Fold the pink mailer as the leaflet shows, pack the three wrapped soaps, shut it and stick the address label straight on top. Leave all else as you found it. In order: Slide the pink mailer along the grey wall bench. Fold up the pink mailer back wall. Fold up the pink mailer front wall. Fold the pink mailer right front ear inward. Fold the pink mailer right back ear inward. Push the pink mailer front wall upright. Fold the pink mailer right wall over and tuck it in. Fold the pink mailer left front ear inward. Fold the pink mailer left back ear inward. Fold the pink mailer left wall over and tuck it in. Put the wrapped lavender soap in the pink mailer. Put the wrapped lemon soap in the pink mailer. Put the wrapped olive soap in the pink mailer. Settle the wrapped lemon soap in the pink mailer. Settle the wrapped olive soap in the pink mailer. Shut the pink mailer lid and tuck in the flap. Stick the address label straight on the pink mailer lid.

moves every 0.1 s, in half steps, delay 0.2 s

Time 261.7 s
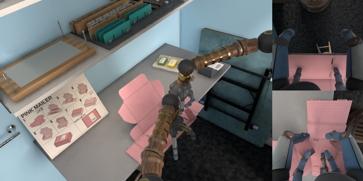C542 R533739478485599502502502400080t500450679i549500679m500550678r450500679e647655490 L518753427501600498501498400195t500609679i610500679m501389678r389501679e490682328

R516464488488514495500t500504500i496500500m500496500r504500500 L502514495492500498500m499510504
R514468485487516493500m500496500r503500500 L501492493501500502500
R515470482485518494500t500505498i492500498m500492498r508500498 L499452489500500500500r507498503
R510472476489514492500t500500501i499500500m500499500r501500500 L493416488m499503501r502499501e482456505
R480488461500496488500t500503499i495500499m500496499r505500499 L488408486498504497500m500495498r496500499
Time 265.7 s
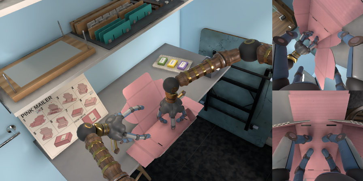C542 R520754459499600502500502400054t500461676i535499676m500535675r465499676e620660480 L473723432570548553462588471180t500600679i600500679m500400679r400500679e491692311

L553512468500486516500
Ri506501502m500506503r495500502 L554512465497486520500r501500500
Rt500497502i506501503 L557514466497486520500
Rr494501503 L557514466497484520500
Rm500507503 L553516472498484522500e544542443
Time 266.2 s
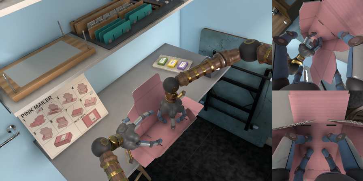C542 R520754459499600502500502400054t500461677i535499676m500535675r465499676e620660480 L485726424557551564458586470180t500600679i600500679m500400679r400500679e501709289

Ri507501503 L536518487498486524500
L524520498497486527500r503499501
Rt500497502 L520520503495484528500
L517520506496484530500r506500502
L510522506500488532500r507500502
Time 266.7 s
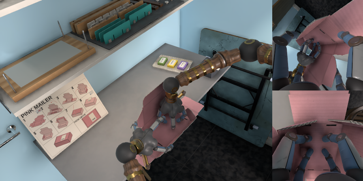C542 R520754459499600502500502400054t500461677i535499676m500535676r465499676e620660480 L494731419533562571445574461180t500600679i600500679m500400679r396500678e512718278

L502520508504496528500r508500502
L493512513512506509500
L486504520518516492500r506498502
L482500521520518486500
Rr493501502 L481498520518518487500
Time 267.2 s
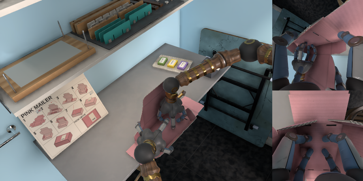C542 R520754459499600502500502400054t500461677i535499676m500535676r465499676e620661480 L494735422518562576434565462180t500600679i600500679m500400679r401501679e517722276

Rm500507503 L482498517519516489500
L486498515519514489500i498500501r500499500
L492502509516512488500i497501501e495498516
L497502502515510489500i496501501r497500499
L497502499515508489500r497501499
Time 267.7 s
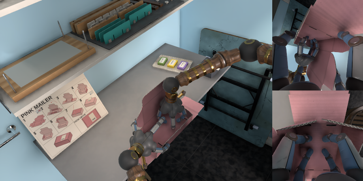C542 R520754459499600502500502400054t500461677i535499676m500535676r463500676e620660480 L491734427537545581439578485180t500600679i602499678m500400679r404499680e515722281

L498506501512506489500i495501501r497501499
L500514500505504488500
L500518500499502489500i495501501
L504516503t500505499
Lt500509498
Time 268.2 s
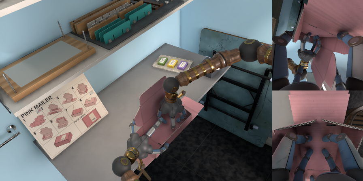C542 R520754459499600502500502400054t500461677i535499676m500535676r463500676e620660480 L489735427546533582446584496174t500594680i601499679m500400679r401500679e517723284

L508512502t500511498i496502501
Lt500513498
R506508494t500496502m500508503 Lt500514497
R506466494t500494502i510501503m500510503r492500503 Lt500516497i497503501
R509424500494500501500t500492501i511500502m500511502r491500502e516464516 Lt500517496
R513396507491500508500t500493501i509500501m500508501r492500501e533452525 Lt500520496
